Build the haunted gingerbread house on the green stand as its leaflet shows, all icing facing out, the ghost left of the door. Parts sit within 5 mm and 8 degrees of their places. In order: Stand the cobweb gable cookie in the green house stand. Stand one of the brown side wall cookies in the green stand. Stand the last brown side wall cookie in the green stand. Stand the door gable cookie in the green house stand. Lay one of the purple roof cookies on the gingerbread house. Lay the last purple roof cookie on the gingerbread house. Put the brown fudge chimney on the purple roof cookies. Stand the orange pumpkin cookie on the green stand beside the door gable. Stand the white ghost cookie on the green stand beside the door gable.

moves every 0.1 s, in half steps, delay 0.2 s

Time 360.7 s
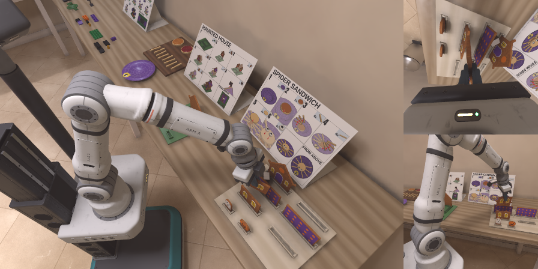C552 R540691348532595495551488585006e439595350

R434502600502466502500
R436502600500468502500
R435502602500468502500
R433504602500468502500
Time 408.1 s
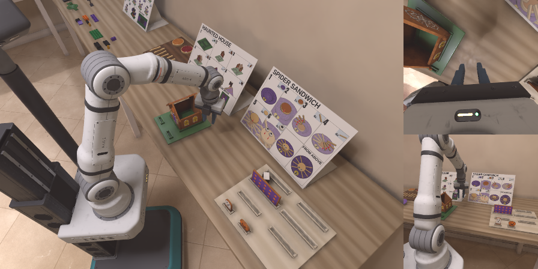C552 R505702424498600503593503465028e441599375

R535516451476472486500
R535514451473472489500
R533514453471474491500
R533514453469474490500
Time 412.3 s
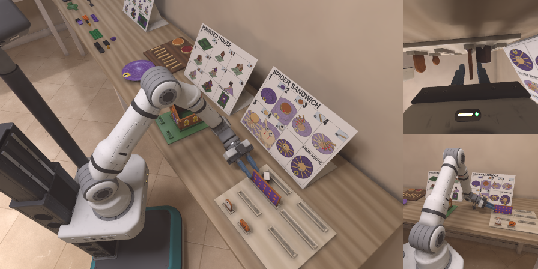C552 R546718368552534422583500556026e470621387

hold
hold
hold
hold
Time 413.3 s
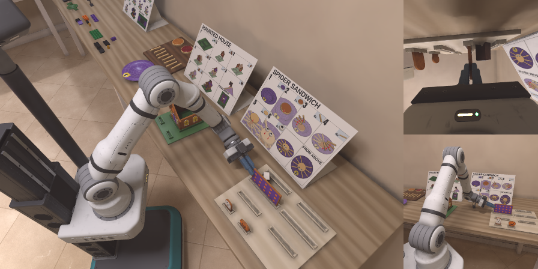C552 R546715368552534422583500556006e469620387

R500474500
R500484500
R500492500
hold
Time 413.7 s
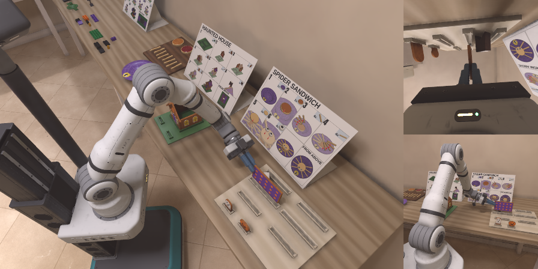C552 R546709368552535422583500556006e466617385

hold
R500488500
R498472502502498500500
R488452508505494505500
R478440519506488509500
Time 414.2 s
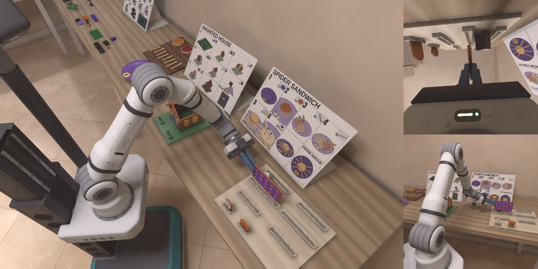C552 R546708368552534422583501556006e465616385

R468440529509482516500
R463448538512476522500
R462460544516472525500
R463468548516472523500
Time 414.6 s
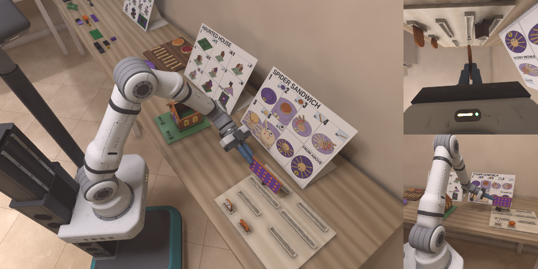C552 R543697372556542428578503563006e454607380

R463476550517472521500
R462480552517472521500
R463482550516472523500
R464484553516470523500
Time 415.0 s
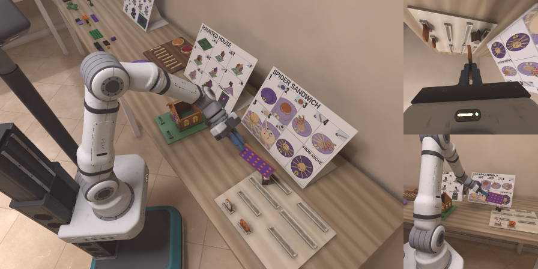C552 R535690382560559446563507578006e439598373

R462484554515468521500
R458486554515468521500
R456488553513468521500
R454490555513468521500
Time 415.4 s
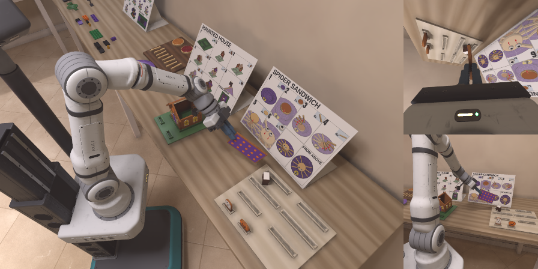C552 R527687393559573467543506590006e429594367

R452490554513468521500
R450488552511466520500
R447488549509466518500
R443490549507466516500
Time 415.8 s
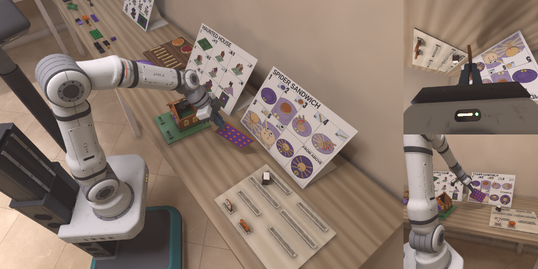C552 R517685404553584487520502598006e421591362

R444488543497468504500
R447486537487470492500
R445486533483472483500
R446484531481472478500
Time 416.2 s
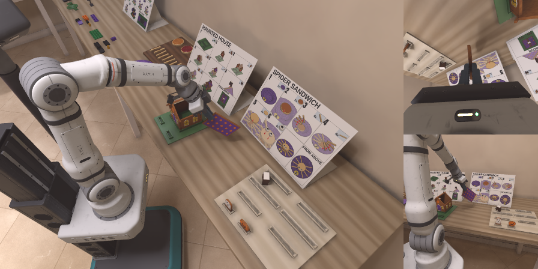C552 R506682414547588502496500600006e415590358

R446484529482474476500
R446484529484474475500
R446488527484474473500
R447488525484476473500
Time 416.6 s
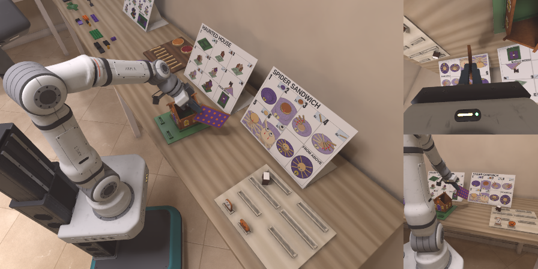C552 R494679421559581501477515596006e409590354

R447490525484476473500
R447494525485478471500
R449496524487478469500
R451500526487478469500
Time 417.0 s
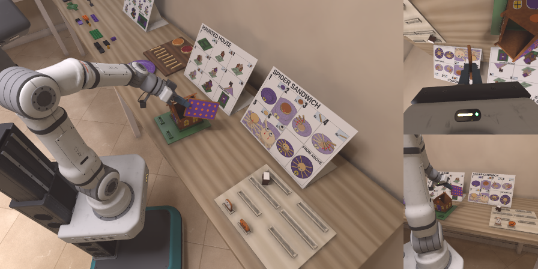C552 R483676427574568504465532588006e407590351

R451506526487480469500
R452514530486480467500
R458524533486480467500
R464534532487480469500
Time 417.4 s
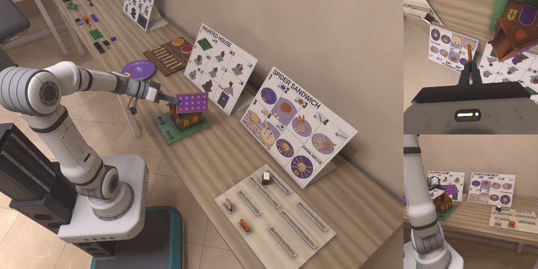C552 R472676432586550511462549579006e407590354

R476548532488482474500
R489558530490486476500
R498560522493492483500
R503552515496494489500
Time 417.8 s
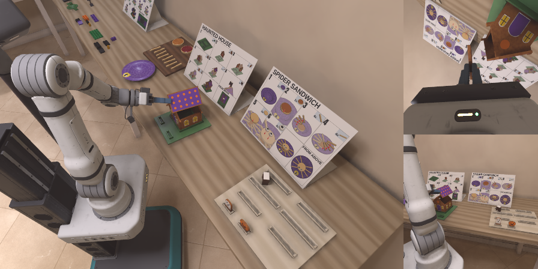C552 R464683439593532520464564568006e408592370

R505538507
R506524503
R502510500
hold
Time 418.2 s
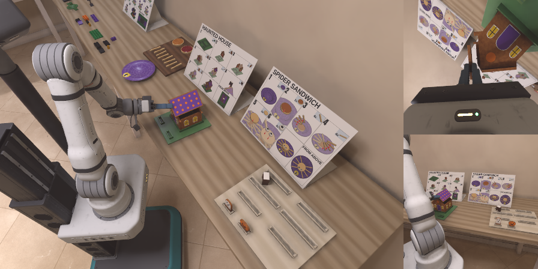C552 R464694443594524523467570564006e408597388

R500500500
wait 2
R500502500
R500506500
R500510500
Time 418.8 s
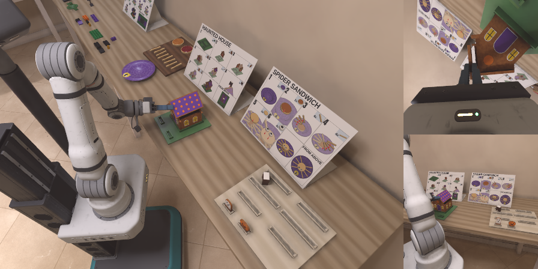C552 R465696443594524523467569564006e408598390

R500510498498502500500
R500510498
R500510500
R500510500
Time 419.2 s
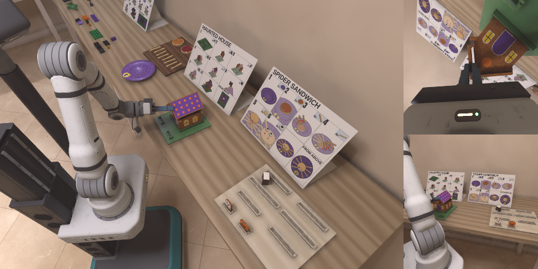C552 R465698442594524522467570564006e408599392

R500510500
R500510500
R500508500
R500506500
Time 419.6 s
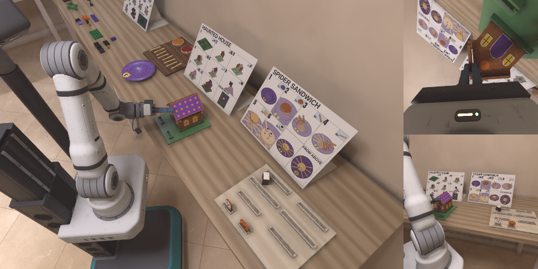C552 R465700442595524522467570564006e408600395

hold
R500502500
hold
R500500500500500500500
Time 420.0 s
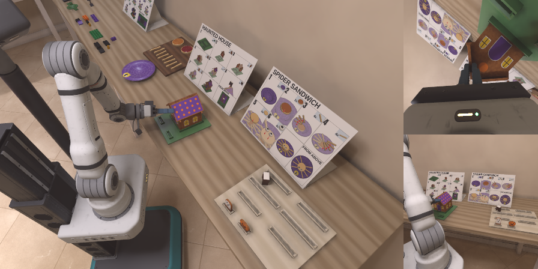C552 R465701442595524522468570563006e408601396

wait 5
R500500500500500500514
R500500500500500502509
hold
hold
R498498500
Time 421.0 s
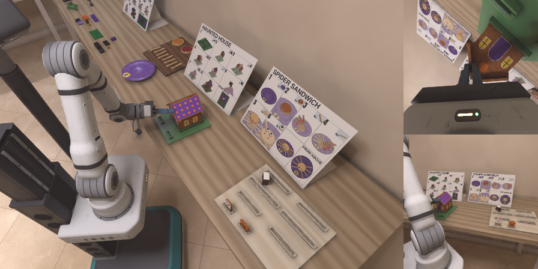C552 R465701442595524522468570563011e408601396

R490496498
R479492494500500500540
R461482491502500500540
R451468487503500505538
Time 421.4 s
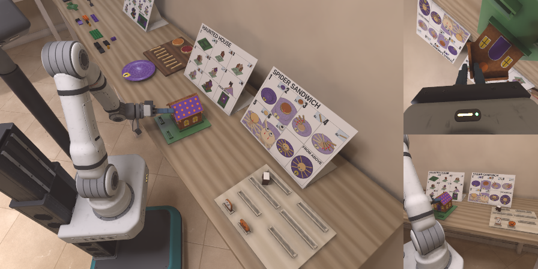C552 R464701442594525522467570563015e408600395

R462446483505502515500
R488432478508504526500
R521446471511506532500
R546474468510508536500
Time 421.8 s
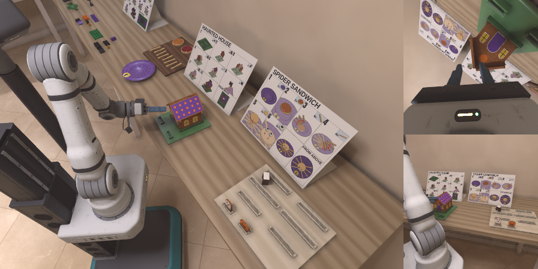C552 R456694440593528522464567565045e404595384

R562496472510508536500
R565504477510508536500
R564510483510510536500
R565510487509510538500
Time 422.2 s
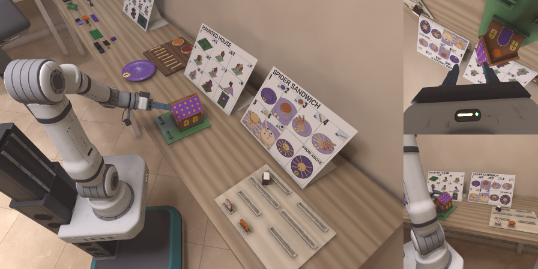C552 R464687434585549520453552571056e408590359

R567510487508510536500
R570508486508512536500
R572508484508514536500
R576508481510516534500
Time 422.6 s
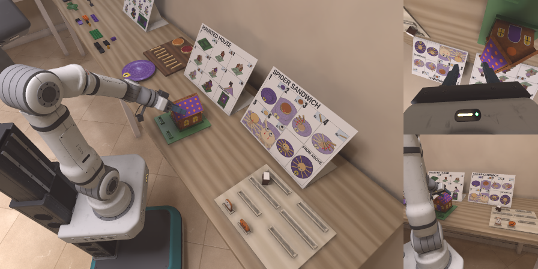C552 R478689430570569519446533577056e408590354

R579508475509516532500
R582508470509518532500
R584508460509520532500
R584508448507522530500
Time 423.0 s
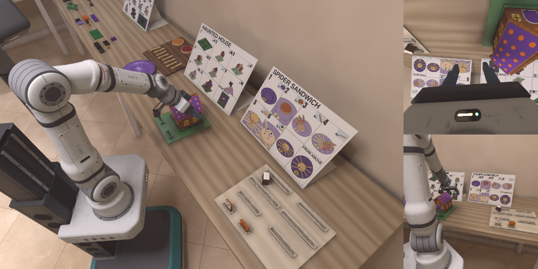C552 R496691425551584517450513586056e415591359

R582508437506524525500
R580508429505526519500
R573508419504526511500
R569506411502528502500
